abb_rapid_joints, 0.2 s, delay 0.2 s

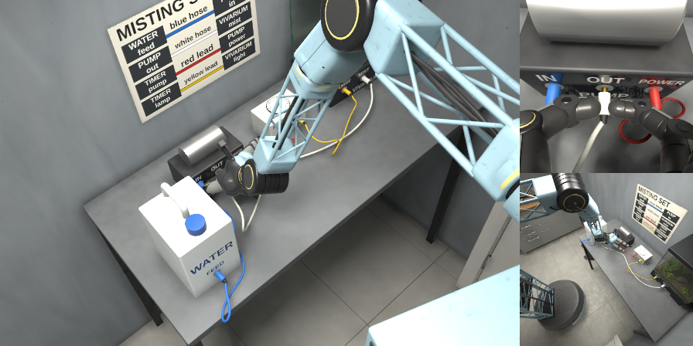R joints -2 82 20 90 8 -38 60, 850 259 46, 70 22 -67, 31 -95 1, 7, tips 0 -18 158, 30 126 155, 0 12 160, -30 126 156. Torso joints 781. Camera -18 392 1106, 61 -17 -78, -36 -93 -8
MoveAbsJ [-2.2,81.6,20.3,90.4,7.9,-38.1,60.1], vmax, fine, tool0;
g_MoveTo 7.3;
Set_thumb [0.0,-18.4,157.7];
Set_index [30.3,126.3,155.2];
Set_middle [0.0,12.2,159.5];
Set_ring [-30.3,125.8,155.7];
Set_torso [781.1];

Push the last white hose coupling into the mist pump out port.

MoveAbsJ [-2.1,81.6,20.3,90.6,7.9,-38.4,60.1], vmax, fine, tool0;
g_MoveTo 9.1;
Set_thumb [0.0,-19.4,157.8];
Set_index [30.3,126.3,155.1];
Set_middle [0.0,13.1,159.6];
Set_ring [-30.3,126.3,155.2];
